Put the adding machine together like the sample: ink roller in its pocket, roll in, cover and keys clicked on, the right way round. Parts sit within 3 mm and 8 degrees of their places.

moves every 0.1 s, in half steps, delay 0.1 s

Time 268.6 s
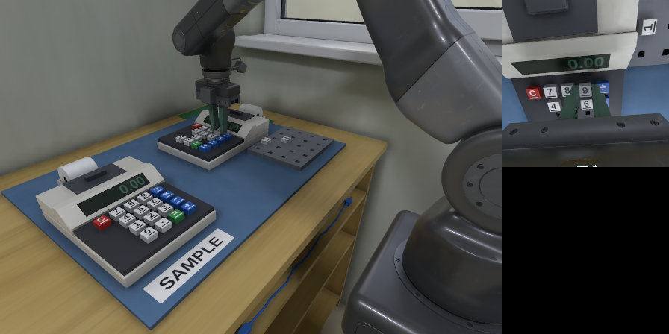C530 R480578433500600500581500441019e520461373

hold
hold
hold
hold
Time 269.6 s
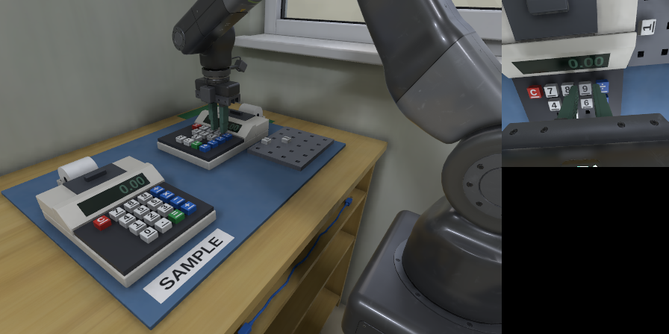C530 R480577433500600500581500441022e520461372

hold
hold
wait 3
R502508498
R502518498
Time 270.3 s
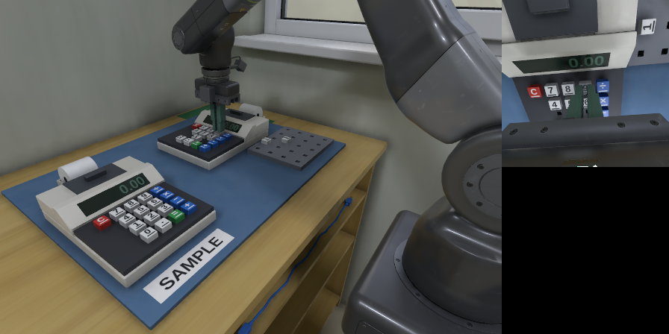C530 R480577433500600500581500441006e520461372

R502522498
R500522498
R500524498
R502520498
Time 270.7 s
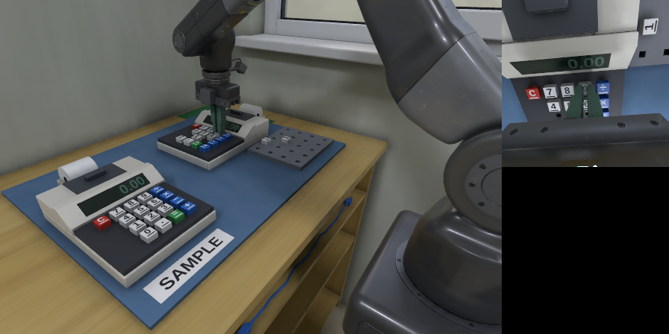C530 R480578433500600500581500441006e519462373

R502506498
R502490498
R502486498
hold
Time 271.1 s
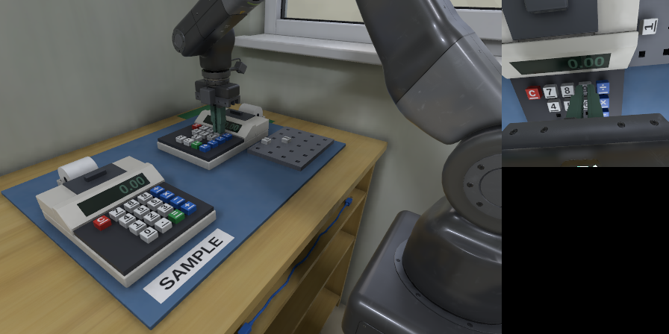C530 R480578433500600500581500441006e520462373

hold
hold
R504470500500494500500
R510446500500486500524
